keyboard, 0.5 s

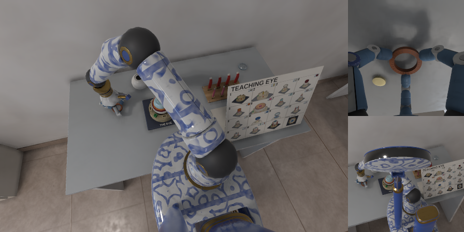R -301 746 411, 1 100 1, -55 1 -84, 49, tips 0 -33 137, 28 16 134, -28 16 134. Base. Head -15 64. Camera 762, 0 90 44, 100 0 0

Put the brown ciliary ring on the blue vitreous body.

> d16 r44 x14
